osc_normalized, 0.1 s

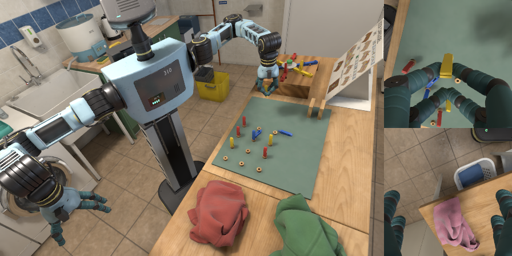R 360 -440 258, 0 0 -100, 0 100 0, 112, tips 19 -66 131, 19 66 131, -19 66 131, -19 -66 131. L 288 405 183, 1 -1 -100, 69 72 0, 5, tips 18 9 129, 19 -12 130, -19 -5 130, -19 4 130. Base. Camera 802 -257 776, -66 32 -68, 58 79 -19

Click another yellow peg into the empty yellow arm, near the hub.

[0.000, 0.000, 0.000, 0.000, 0.000, 0.000, -1.00, 0.000, 0.000, 0.000, 0.000, 0.000, 0.000, 0.000, 0.000, 0.000, 0.000, 0.000, 0.000, -0.078, 0.161, 0.028, -0.004, 0.004, 0.074, 1.00, 0.000, 0.000, 0.000, 0.000, 0.000, 0.000, 0.000, 0.000, 0.000, 0.000, 0.000, 0.000, 0.000, 0.000, 0.000]
